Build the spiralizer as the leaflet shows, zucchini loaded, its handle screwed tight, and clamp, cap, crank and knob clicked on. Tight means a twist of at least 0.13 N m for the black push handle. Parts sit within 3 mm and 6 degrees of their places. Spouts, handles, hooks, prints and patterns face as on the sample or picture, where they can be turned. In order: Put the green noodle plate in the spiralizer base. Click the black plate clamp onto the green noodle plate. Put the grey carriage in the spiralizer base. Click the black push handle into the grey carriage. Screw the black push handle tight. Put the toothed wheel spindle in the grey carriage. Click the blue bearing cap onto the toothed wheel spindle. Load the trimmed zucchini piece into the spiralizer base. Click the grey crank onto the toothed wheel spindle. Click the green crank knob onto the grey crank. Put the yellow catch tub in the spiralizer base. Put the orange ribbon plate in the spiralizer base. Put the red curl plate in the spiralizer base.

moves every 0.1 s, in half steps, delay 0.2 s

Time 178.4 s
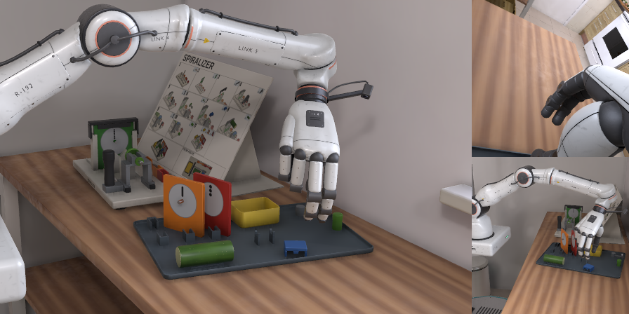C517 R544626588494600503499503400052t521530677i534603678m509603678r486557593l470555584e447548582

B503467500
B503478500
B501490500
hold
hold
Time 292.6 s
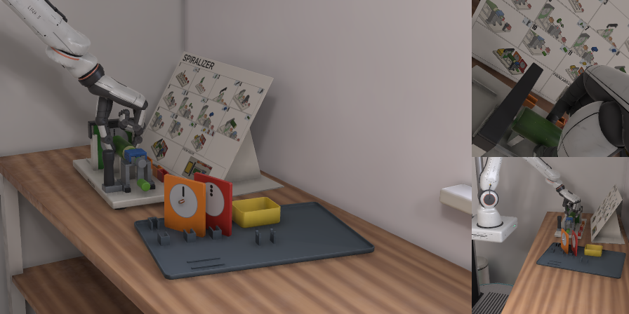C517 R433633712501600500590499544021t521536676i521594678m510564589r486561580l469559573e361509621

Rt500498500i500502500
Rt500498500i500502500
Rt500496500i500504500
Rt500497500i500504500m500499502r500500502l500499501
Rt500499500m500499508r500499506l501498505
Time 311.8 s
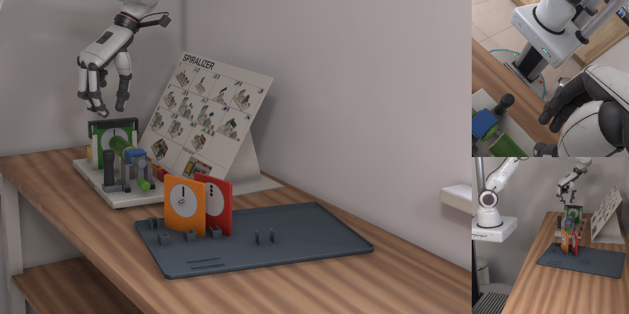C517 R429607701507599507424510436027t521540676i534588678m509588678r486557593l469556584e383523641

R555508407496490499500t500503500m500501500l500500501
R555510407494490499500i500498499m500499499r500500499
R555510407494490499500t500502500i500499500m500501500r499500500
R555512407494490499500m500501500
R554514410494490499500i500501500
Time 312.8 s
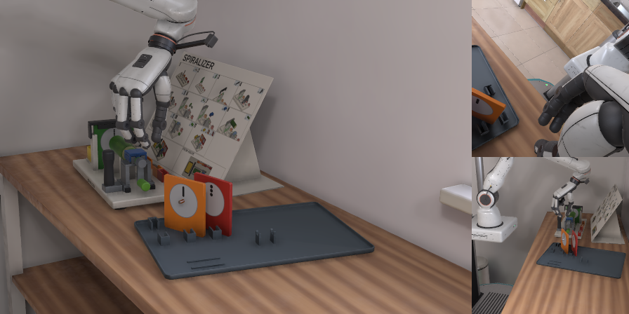C517 R458613652506600503437506422021t522545677i534587678m509588678r486557594l470556585e388518625

R559514431498492502500
R555512444502494502500
R542506460502496500500
R530502473502496500500
R516500487
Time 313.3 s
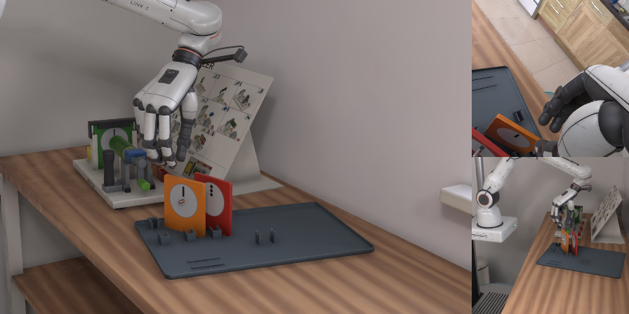C517 R472617634504600503443505418021t522545677i534587678m509588678r486557594l470556585e395521621

hold
hold
hold
hold
hold
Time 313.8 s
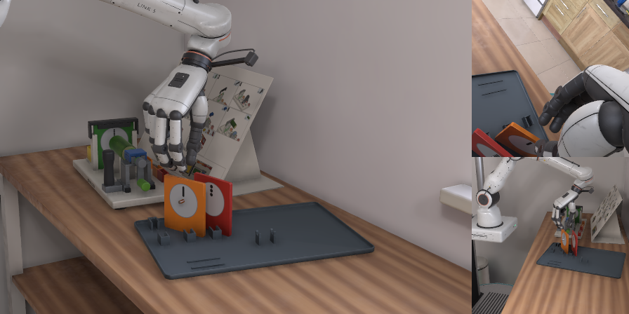C517 R476617631504600504444506417021t522545677i534587678m509588678r486557594l470556585e397522620

R498500500
hold
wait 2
R498520498
R498540498
R500546500
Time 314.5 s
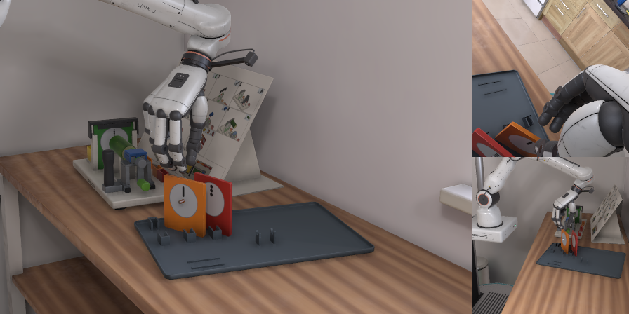C517 R476618631504600504444506417021t522545677i534587678m509588678r486557594l470556585e397522620

R500538500t500503500i500498500m500498500
R498524498t500505500i500496500m500495500
R498512498t500505500
R498502498t500505500i500496500m500495500
Rt499504500i500496500m500495500
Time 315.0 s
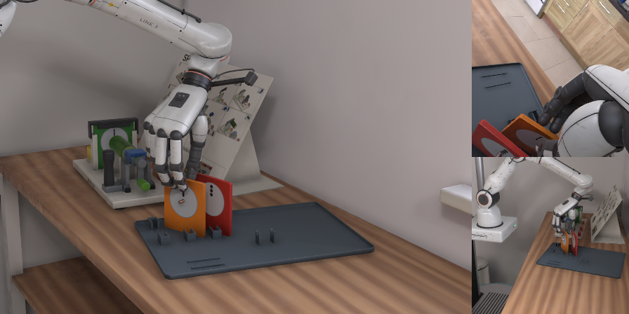C517 R476628631504600504444506417014t522549677i534584678m509584678r486557594l470556585e400525622

Rt499504500i500496500m500495500
Rt500505500i500496500m500495500
Rt500500499i500498500m500501500
Rt501510497i499497499m500496498r500501498l500500498
Rt502519493i498493497m499492495r500500496l501500496
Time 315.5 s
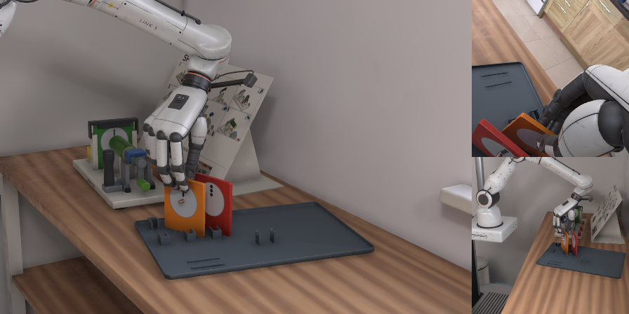C517 R476628631504600504444506417005t521553677i534579678m509579679r486557594l470556585e400524621

Rt503526491i497489496m499487494r500500496
Rt502524491r500500496l501501496
Rr499500496l501501496
Ri498489495r499500496
Rr500501496l500501497
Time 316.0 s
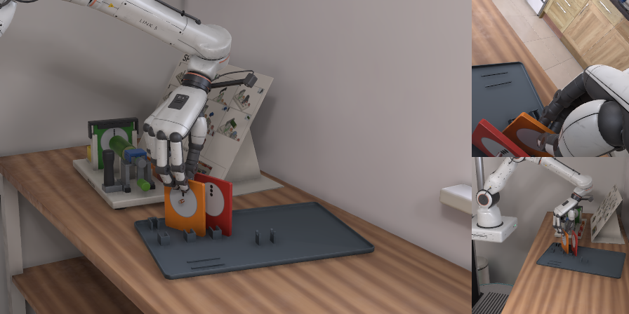C517 R476628631504600504444506417002t521555676i533579678m509578678r486557589l470556580e400525621

R500494498r500501496l500501497
R500476498
R498452498i498489496r500501497l500501497
R498436498
R498430500r499502498l500501498
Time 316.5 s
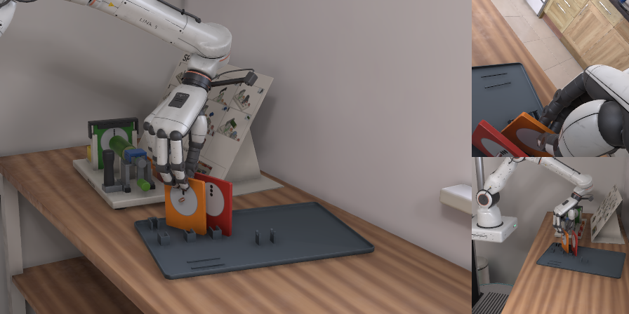C517 R476625631504600504444506417002t521555676i533579677m509578678r486558583l470558575e398523621

R499418504500496500500
R498404511500490500500
R493398519500482500500r500502499
R491402528500476500500
R488416537498470500500
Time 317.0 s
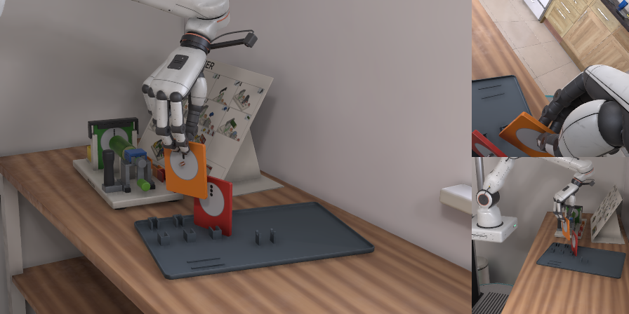C517 R476602632504600505449507414002t521556676i533579678m509578678r486560580l469559573e392519619

R485432543498464500500
R485452543498462500500
R485462543500462500500
R485474541500464500500
R485478541500464498500
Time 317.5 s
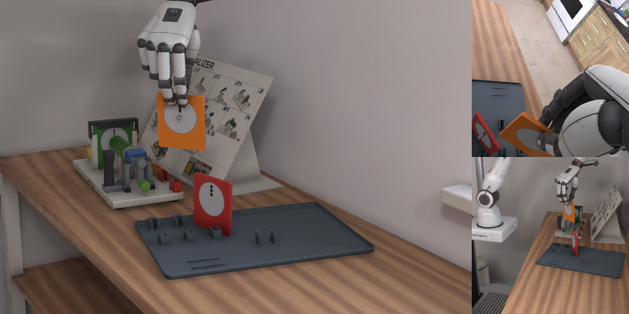C517 R473584642503600505475506403002t521556676i533579678m509578678r486561580l469559572e385516621

R485484541500464498500
R485488541500464500500
R485492541502462500500
R484498539502464500500
R485498541502464498500
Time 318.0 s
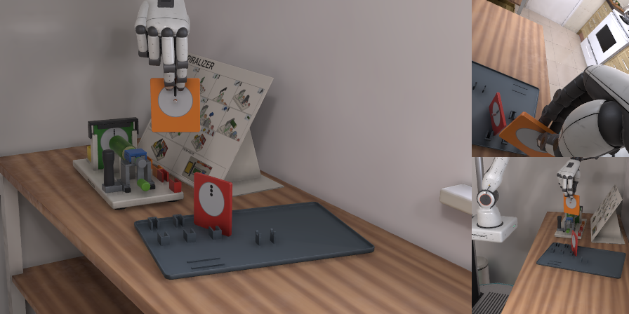C517 R469579656500600505513504401002t521556676i533579678m509578678r486561580l469559572e377513622

R485502541500464498500
R485502541500464500500
R484506539502464500500
R484508539502462500500
R484508539502464498500
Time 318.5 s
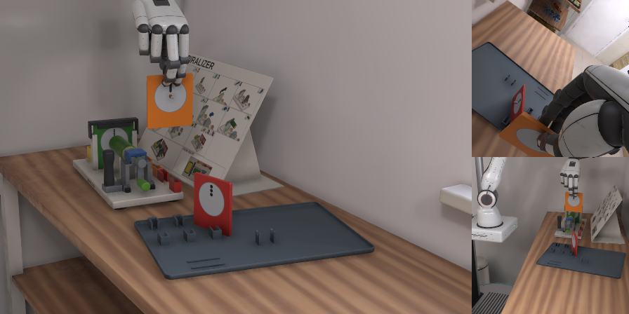C517 R466580666499600504544504410002t521556676i533579678m509578678r486561580l469559572e372511622

R485510541502464498500
R485512541502464500500
R485514541502464500500
R486516539502462498500
R486516539502462500500
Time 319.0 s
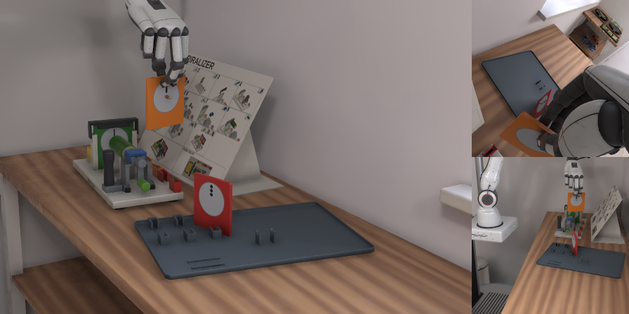C517 R462583679498600503572503431002t521556676i533579678m509578678r486561580l469559572e367509620

R486518539502464500500
R487520541502464500500
R485522541504464499500
R486522539504464497500
R486522539502464498500
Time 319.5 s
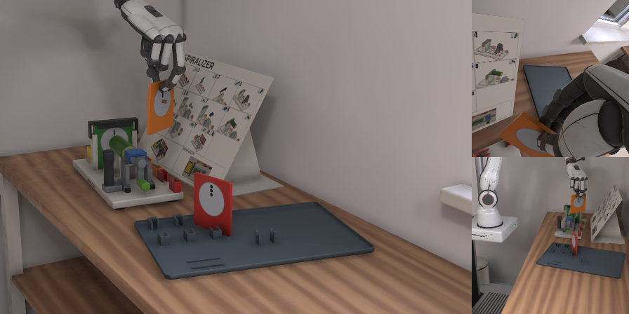C517 R458589692497600501593503464002t521556676i533579678m509578678r486561580l469559572e363508619

R485524541502464500500t501522492m499487494
R487528541502464500500
R486528539502464500500
R486530539502464500500
R486532539504464499500
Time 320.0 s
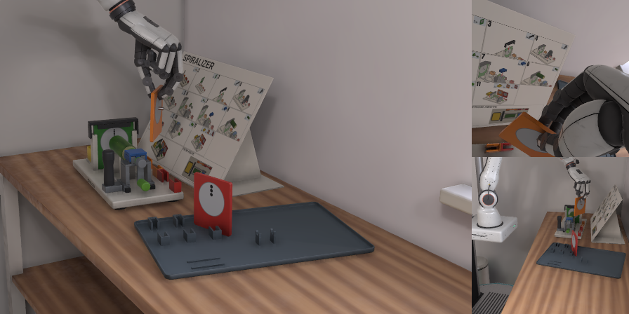C517 R455596703498600500600502495002t521555676i533579678m509578678r486561580l469559572e363508619

R486536539504464499500
R486540539502462500500
R488542539502464500500
R491544530504472499500
R493540519504482501500
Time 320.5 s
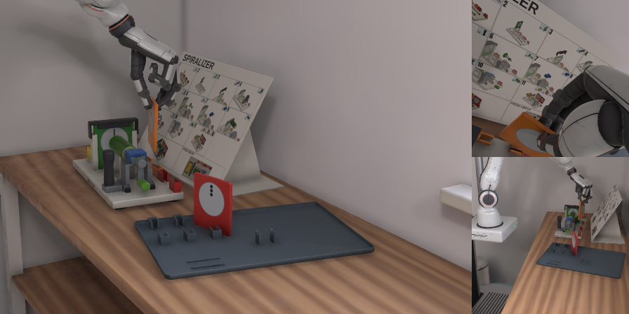C517 R451606715498600498595502531002t521555676i533579678m509578678r486561580l469559572e365509622

R495522507502490502500
R500506500502498500500
hold
hold
hold
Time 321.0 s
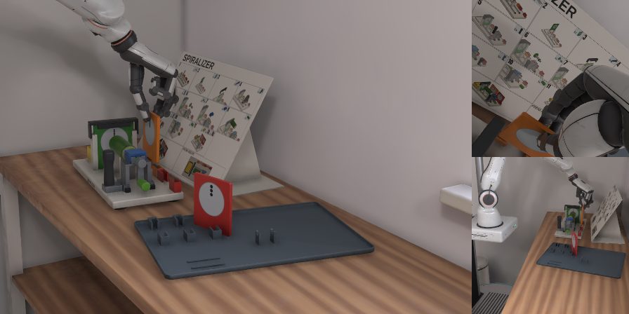C517 R450614721499600499589502545002t521555676i533579678m509578678r486561580l469559572e367511625

hold
hold
R501496494
hold
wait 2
R498506498502498498500
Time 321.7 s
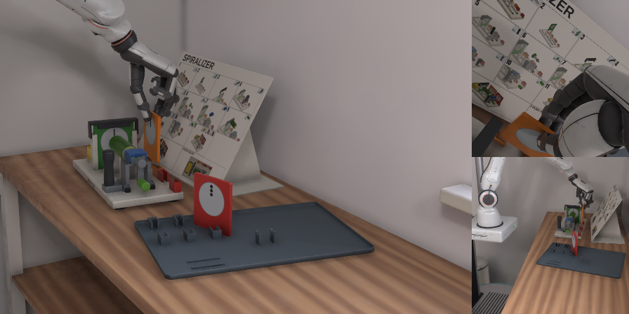C517 R450614720499600499589502545002t521555676i533579678m509578678r486561580l469559572e367511624

R497512496501498496500
R497514496
R498512498500500498500
R500518498
R500524498
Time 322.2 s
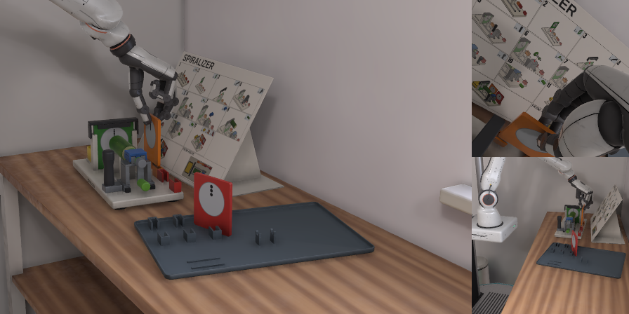C517 R450616720501600499589500546002t521555676i533579678m509578678r486561580l469559572e367511625

R499528496m498487493
R499526496
R499514496
hold
hold
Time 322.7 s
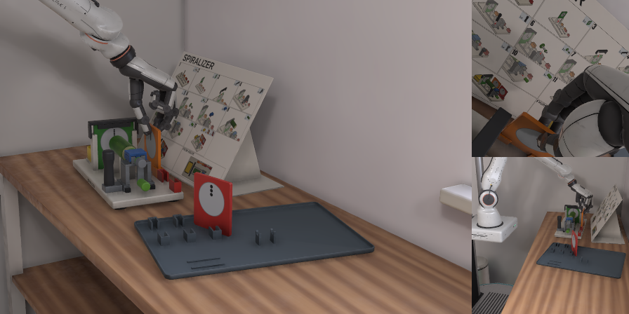C517 R450624720501600499589499546002t521555676i533579678m508578678r486561580l469559572e369512627

R499500496
Rt501517494i499492497m500490495
Rt500506498i500497499m500497498
Rt500499500i500501500m500501500
Rt500499500
Rt500498500i499502500m500502500
Rt500498500i500502500m500502500
Rt500494500i500506500m500506500r500499502l500499502
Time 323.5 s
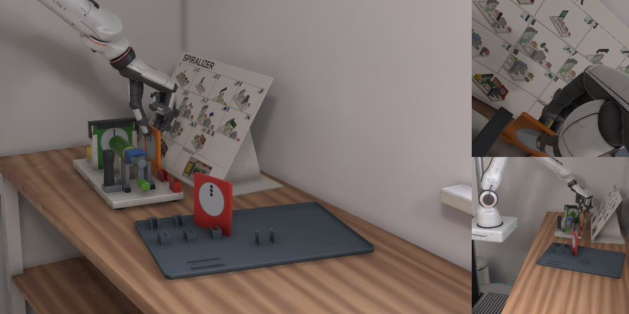C517 R450624720501600499589499546006t521553677i533581678m508580678r486561580l469559572e369512627

Ri500505500r500498506
Ri500502500r500498504l501497507
Rm501501500r500498509l501499504
R500494498l502497505
R500484498r500499506l501498504
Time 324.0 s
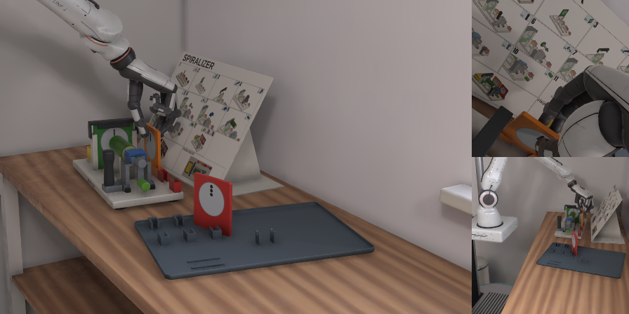C517 R450624720501600499589500546018t521547677i533586678m508586678r486559585l469557577e369512627

R500472498i500501500r500500503
R499466496r500500502l500500502
R499468496l500501502
R499482496
R500492498l500501502
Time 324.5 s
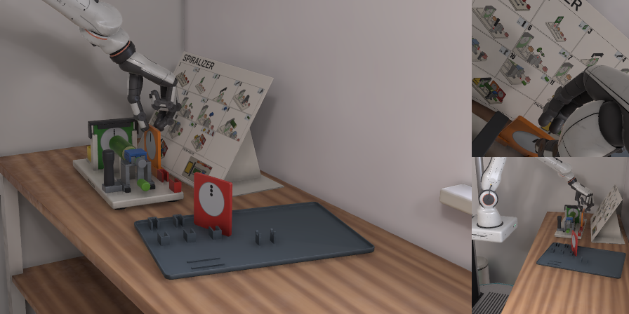C517 R450618720501600499589499546018t521547677i533586678m509586678r486557593l470555583e367511625

hold
hold
R507482483500498500500t500498500i500501500m500502500l501500500
R516466463502496500500
R530462436502492500500
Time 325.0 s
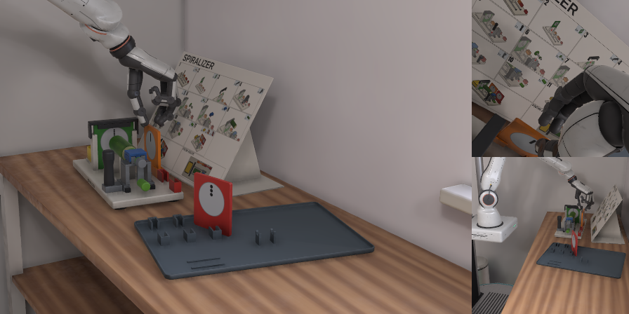C517 R450617720501600499589500546018t521547677i533586678m509586678r486557593l469556585e367511625

R538470416502490500500
R545478407502490500500
R547484405502490500500
R545488407500488498500
R543492409500488498500
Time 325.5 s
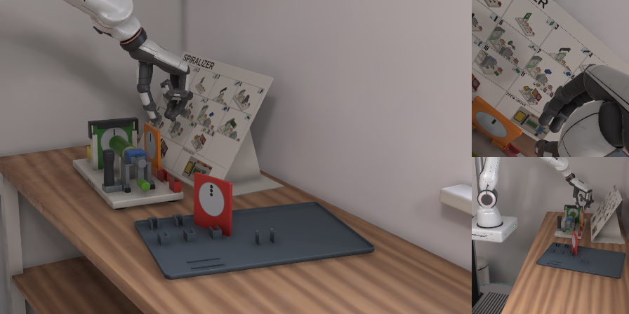C517 R461609697502600501584498554021t521545677i533587678m509588678r486557593l470556585e362507612

R542494414500490500500
R540498416500490500500
R542498414500490498500
R543500409500490498500
R545504407500488498500
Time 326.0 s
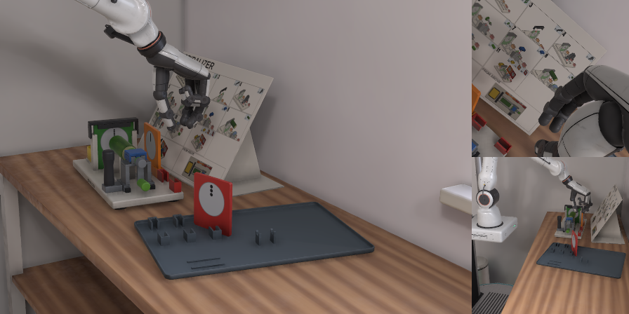C517 R471608676502600502578497562021t521545677i533587678m509588678r486557593l470556585e362506607

R545508405500488498500
R545510405500488498500
R545514407500490500500
R544520411500490500500
R538526423500490498500
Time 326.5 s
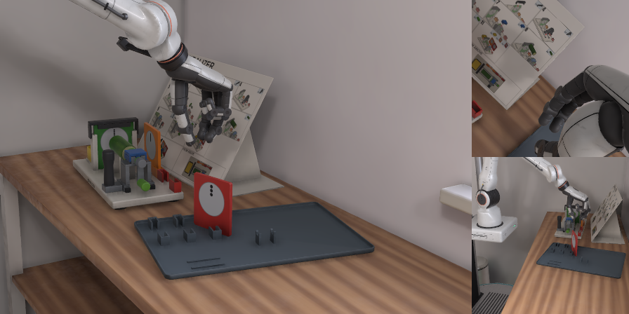C517 R485610647503600503570495571021t521545677i533587678m509588678r486557593l470556585e369508603

R525528443
R514528465498496498500
R506518485
hold
hold
